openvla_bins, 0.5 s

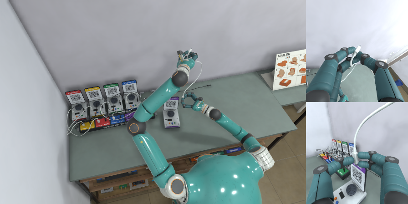R 196 -33 1416, -82 -48 32, 57 -69 44, 7, tips 0 -15 130, 12 9 131, -12 10 131. L 193 -250 1124, 31 -63 71, 87 -12 -48, 0, tips 0 6 145, 12 -11 148, -12 1 144. Base. Camera 1388, -1 -59 -80

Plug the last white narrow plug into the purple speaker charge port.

128 128 128 128 128 128 0 128 128 128 128 128 128 128 128 128 128 128 128 128 128 128 0 128 128 128 128 128 128 128 128 128 131 170 111
